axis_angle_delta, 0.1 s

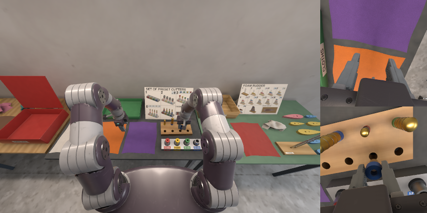R 467 -170 101, 1 0 -100, -1 -100 0, 31. L 431 258 168, 0 -1 -100, -100 1 0, 52. Base. Head 0 48. Camera 22 0 838, 67 0 -74, 0 -100 0

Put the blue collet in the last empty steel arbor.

right position: -0.8 -0.8 1.8; rotation: -0.10 0.99 -0.02 0.1; gripper: 2.1
left position: 0.0 0.0 0.0; rotation: 0.19 0.09 0.98 0.1
